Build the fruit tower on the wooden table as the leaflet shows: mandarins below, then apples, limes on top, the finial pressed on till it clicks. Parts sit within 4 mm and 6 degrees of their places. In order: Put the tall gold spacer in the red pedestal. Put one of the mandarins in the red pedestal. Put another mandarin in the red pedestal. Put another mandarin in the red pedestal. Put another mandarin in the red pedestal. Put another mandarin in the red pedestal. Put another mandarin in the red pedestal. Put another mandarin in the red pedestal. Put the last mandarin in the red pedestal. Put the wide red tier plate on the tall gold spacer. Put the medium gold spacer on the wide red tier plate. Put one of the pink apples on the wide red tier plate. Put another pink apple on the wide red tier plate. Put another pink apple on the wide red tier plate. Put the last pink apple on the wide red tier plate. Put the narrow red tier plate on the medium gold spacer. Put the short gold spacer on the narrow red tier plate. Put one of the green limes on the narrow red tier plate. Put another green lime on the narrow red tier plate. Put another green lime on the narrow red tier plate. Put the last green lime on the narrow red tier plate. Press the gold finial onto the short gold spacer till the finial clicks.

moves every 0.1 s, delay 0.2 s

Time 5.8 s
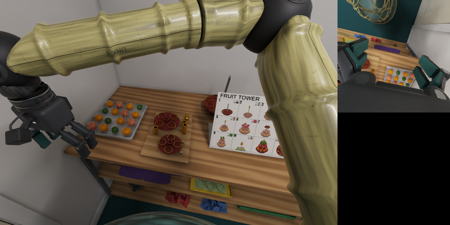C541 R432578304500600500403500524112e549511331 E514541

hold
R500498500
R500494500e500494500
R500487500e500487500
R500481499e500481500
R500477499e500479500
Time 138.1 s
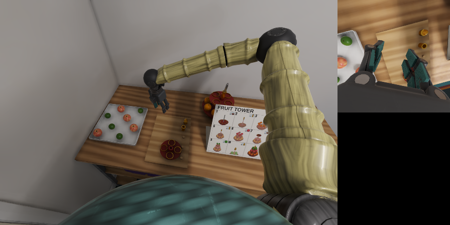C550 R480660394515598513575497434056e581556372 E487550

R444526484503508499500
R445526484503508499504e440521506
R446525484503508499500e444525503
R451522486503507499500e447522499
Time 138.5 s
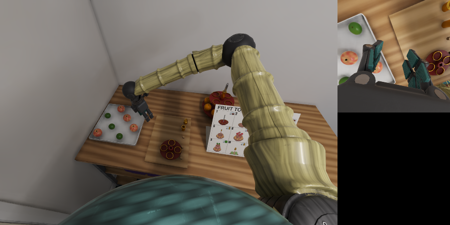C549 R456671387519597514566498425061e554564376 E487550

R463517489502505500500
R476512492501503500500
R488502498
hold
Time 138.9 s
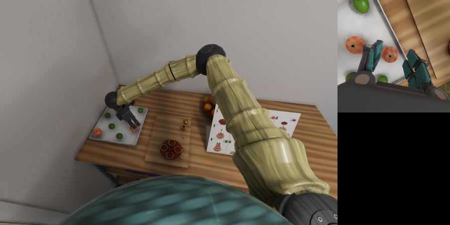C550 R439679382521597515559499419061e536571375 E487550

R501500500501500501500
hold
hold
hold
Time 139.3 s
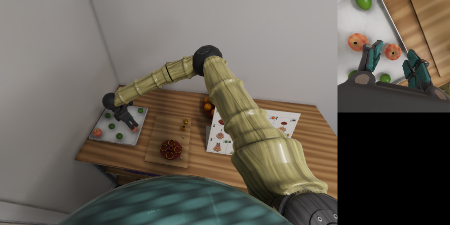C549 R438679382521597515559500419061e535571375 E487550

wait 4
R500504500
R500509500
R500517500
R500522500
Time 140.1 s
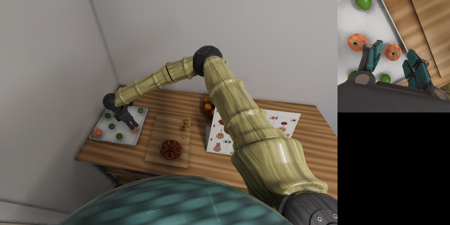C549 R438681382521597515559500419061e535572375 E487550

R500522500
R500518500
R500512499
R500506500500500500487
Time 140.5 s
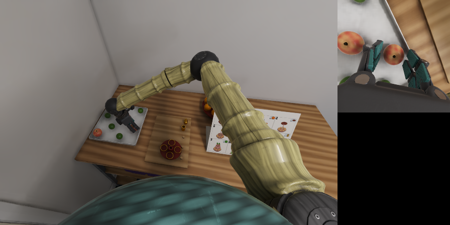C549 R438690382521597515559500419061e533578375 E487550

R500502500
hold
hold
R500499500
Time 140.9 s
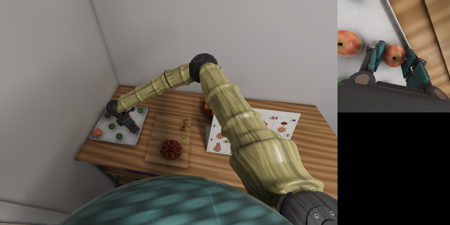C549 R438691382521597515559500419052e532579375 E487550

R500494500
R500486500
R502474500
R506466501
R519467504
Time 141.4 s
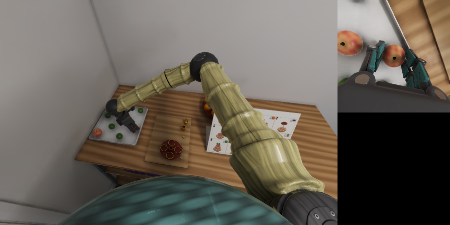C550 R439688382521597515559500419052e534575375 E487550

R533473508
R547480512
R555484514e553487500
R559486515
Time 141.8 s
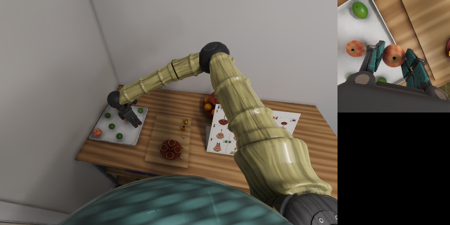C549 R449674385520597516559501419052e548565376 E487550

R560487515
R560487514
R560486515
R560487514e557489485
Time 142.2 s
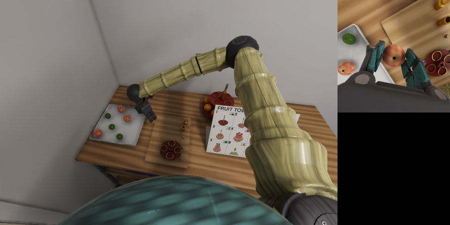C549 R474670391520597515559501419052e573560374 E487550

R559486514e554493483
R560486514
R559486515
R559487514
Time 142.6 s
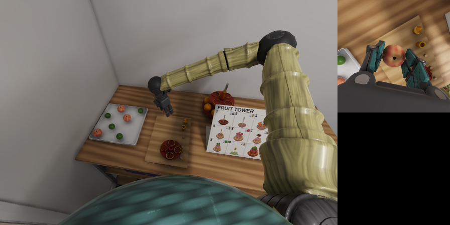C550 R500663397520597515559500420052e598555366 E487550

R558486514
R560486515e547497472
R559486515e545501471
R559487514
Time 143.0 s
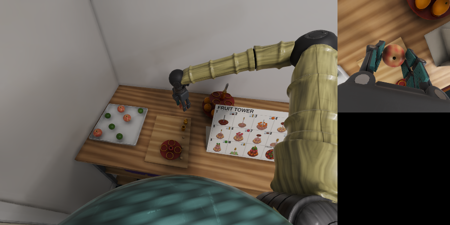C549 R526658404520597515559500420052e620552355 E487550

R559486514
R559486514
R558486514
R553491513
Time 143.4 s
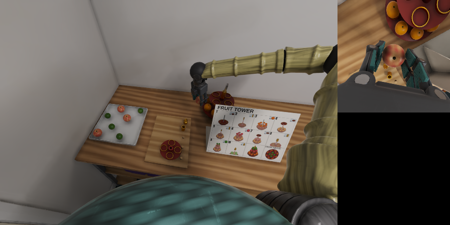C550 R552652410520597515559500419052e638552341 E487550

R546497511
R531508508e512508488
R516517504e505509496
R505518501e500509502
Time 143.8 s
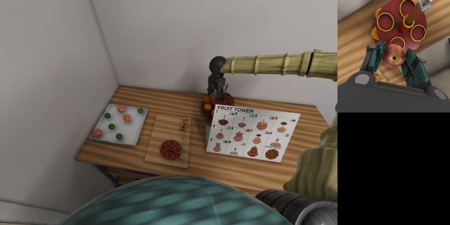C549 R574649416520597515559500419052e647554331 E487550

R500512500
R499507499
hold
hold
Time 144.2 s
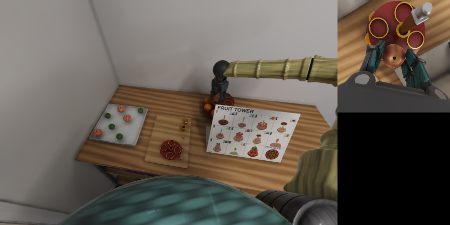C550 R576657416521597515559500419052e647557332 E487550

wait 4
R498499499
hold
hold
hold
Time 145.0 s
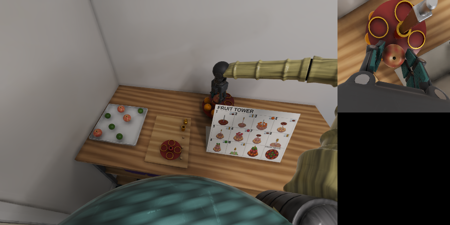C550 R576657416521597515559500419052e647557332 E487550

R500501500
R500504500
R500507500
R500508500
R500507500
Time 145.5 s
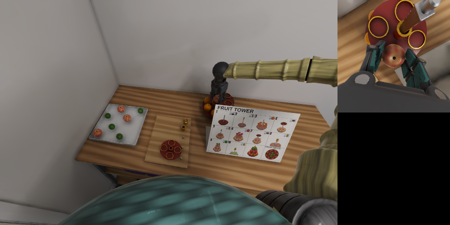C549 R576658416521597515559500419052e647557333 E487550

R500504500500500500510
R500501500500500500508
hold
hold
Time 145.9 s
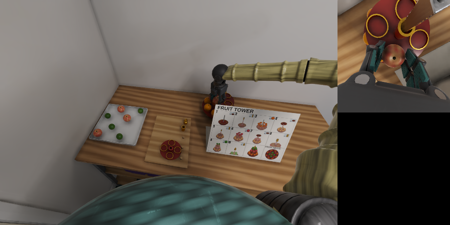C550 R576661417520597515559500419058e646558333 E487550

hold
R499493500
R498486500
R494477499
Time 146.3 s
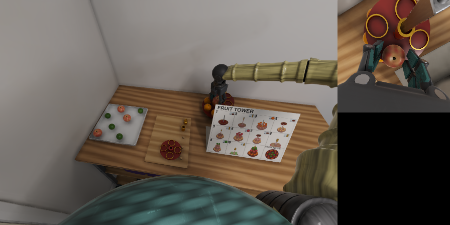C550 R576661417520597515559500419060e647558333 E487550

R487474498499500501500
R471483497498500502500
R456495496497500503500
R444506496497500504500
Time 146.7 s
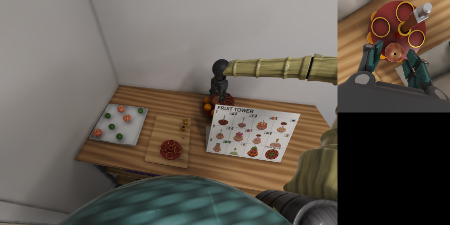C549 R573651416519597515559500419060e645554334 E487550

R438510496496500505500e468502530
R437512495496500505500e465506531
R437513494496500505500
R437513495497500505500
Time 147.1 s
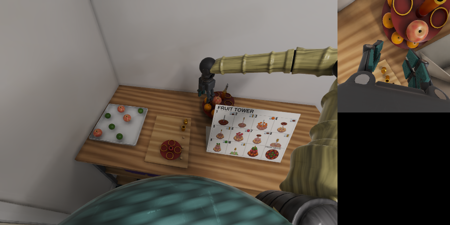C550 R549654414514599509559500419060e631554347 E487550

R437512495497500506500
R436513494497500506500
R436512495497500506500e460512524
R437513495496500506500e460515522
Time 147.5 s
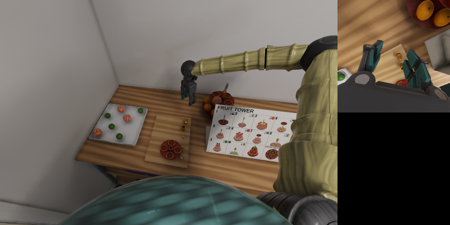C549 R522659412507600504559500419060e613556359 E487550

R437513495496500506500e457516521
R437513495497500505500e456514519
R437512494497500506500e456516517
R437512495497500506500e458516514
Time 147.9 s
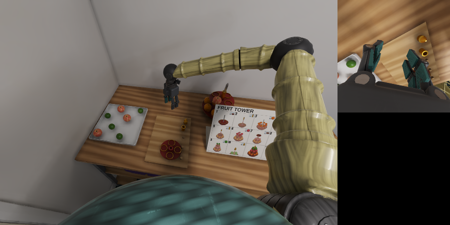C550 R494665409499600498559499419060e594562368 E487550

R437513495497500506500e455519513
R437513495497500506500
R437512496497500506500
R437513495497500506500
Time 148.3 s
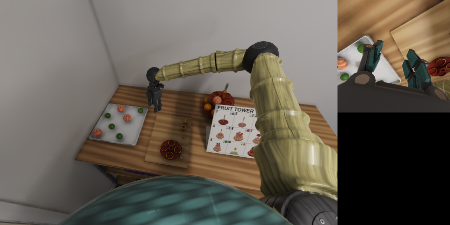C550 R467671407492599493559499419060e575569374 E487550

R438513495497500505500
R439512495497501505500e453524502
R444512496498501505500
R459509498499500504500
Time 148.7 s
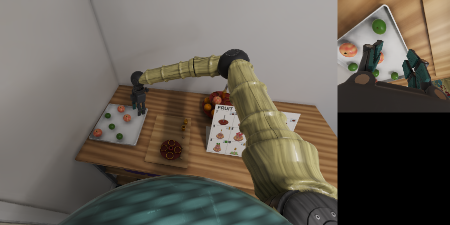C549 R440676405485598487559499420060e553579376 E487550

R473505499499500503500
R487502500
hold
R500499501501500501500
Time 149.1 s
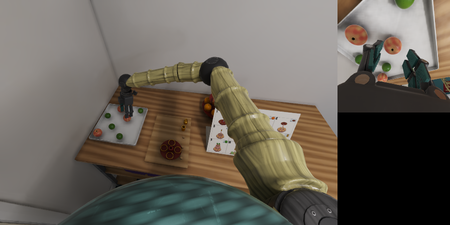C549 R424679403480597484559499419060e543584376 E487550

hold
R500500500
R500504500
R500509500
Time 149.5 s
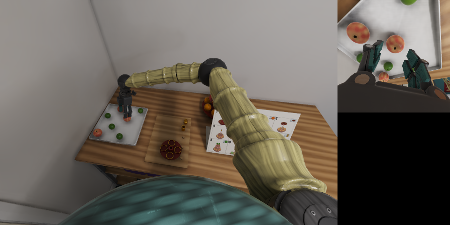C549 R424679404479597485559500419060e543584376 E487550

R500516500
R500522500
R500522500
R500518499
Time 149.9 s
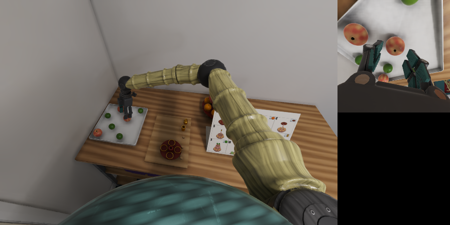C549 R424684404479597485559500419060e542587375 E487550

R500512500
R500507500501500500488
hold
R500501500500500500500
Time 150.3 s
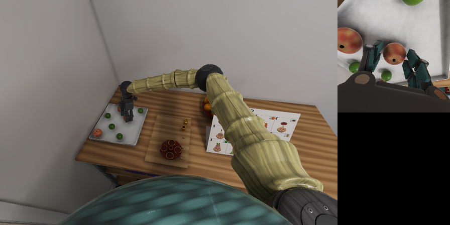C549 R424691404479597485559500419060e541591375 E487550

R501500500
R501499500
R500494500
R500485499
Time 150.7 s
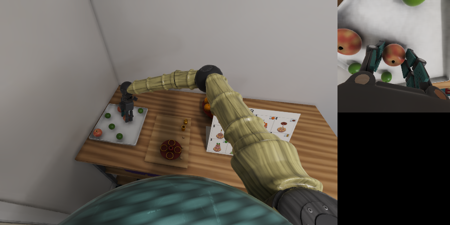C549 R424692404479597485559500419052e541591375 E487550

R502473499
R507465500
R520466500
R535472500
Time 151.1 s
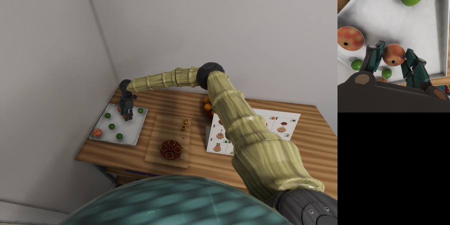C549 R425684404479597485559500419052e544584376 E487550

R550478500e550485500
R559482500e560489496
R563485499
R563486499
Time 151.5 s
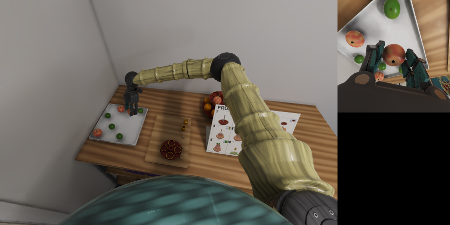C550 R442673404479597486559501419052e565577375 E487550

R563486499
R563485499
R564485499e557490481
R563486499e554492479
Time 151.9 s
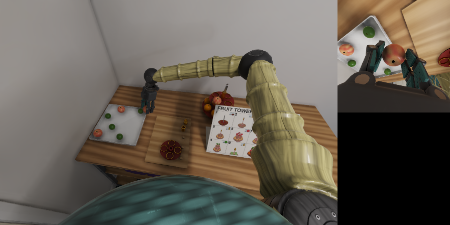C549 R469667403479597486559501419052e590572370 E487550

R564486499e554494476
R563484500e552493474
R563486498
R563486499
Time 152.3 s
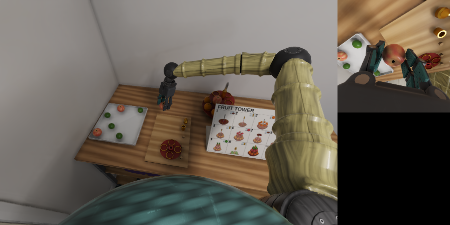C550 R496660403479597486559501419052e614568360 E487550

R563486500
R563485499e542498467
R563485499e542499464
R563485499e540500463
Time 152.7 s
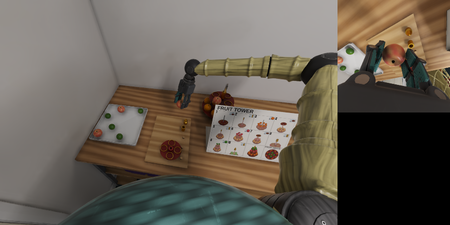C550 R523654403479597486559501419052e634566346 E487550

R563485499
R563486499
R562486499
R563485499
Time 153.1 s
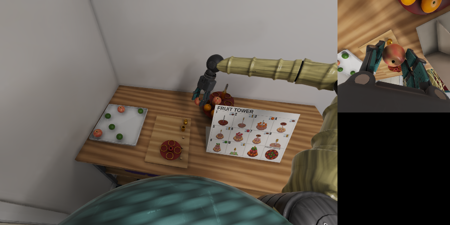C549 R550649403479597485559501419052e650566330 E487550

R563486499e524505466
R563487501e522507467
R562489506
R559492513
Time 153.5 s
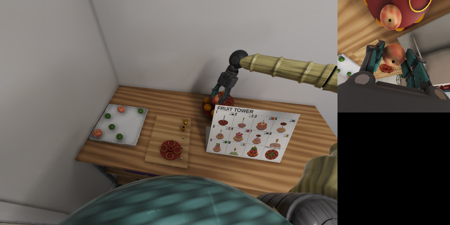C549 R577642403479597485559501419052e662566314 E487550

R553497525
R545500537
R529503547
R511507550500500499500
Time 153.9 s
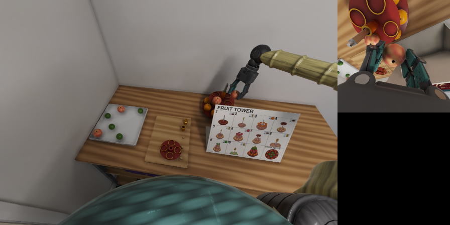C549 R601639411478596485559501419052e662566312 E487550

R492515543
R480523533e475507534
R479529519
R484530508
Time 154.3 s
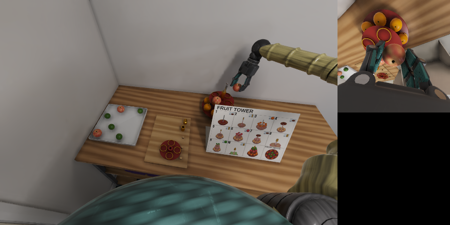C550 R603644429478596484559500419052e650566327 E487550

R492523502
R497516500
R500508500
hold
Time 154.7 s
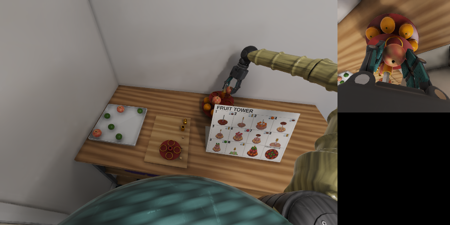C550 R599655433479597485559500419052e648569331 E487550

hold
hold
hold
hold
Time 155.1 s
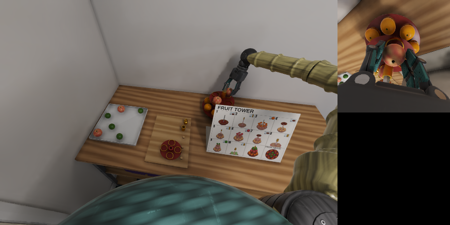C550 R600657433479597485559500419052e648570332 E487550

R497498499
hold
hold
hold
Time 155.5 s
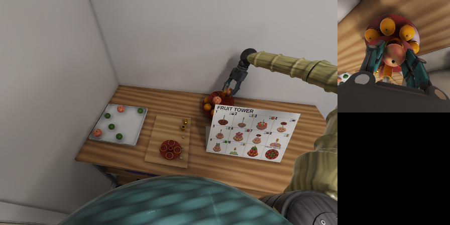C550 R599657433479597485559500419052e648569331 E487550

hold
hold
R499501500
R499503500
